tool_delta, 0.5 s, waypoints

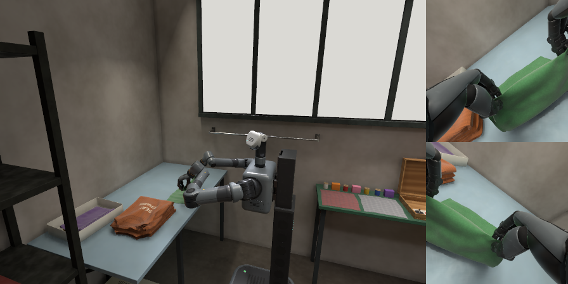R -152 767 1765, -7 100 -5, -94 -5 35, 3, tips 18 41 122, 25 60 125, 6 60 125, -13 54 121. L -213 764 1585, -4 100 7, 94 6 -34, 2, tips 18 -41 122, 25 -59 125, 6 -59 124, -13 -54 122. Base. Camera 1680, 0 26 97, 100 1 0

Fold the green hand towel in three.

R500528515506501500497t501512496i499489496m500495497r500501500 L499472517493501499498t501489496i499510496m500504498r500500500 B500500500
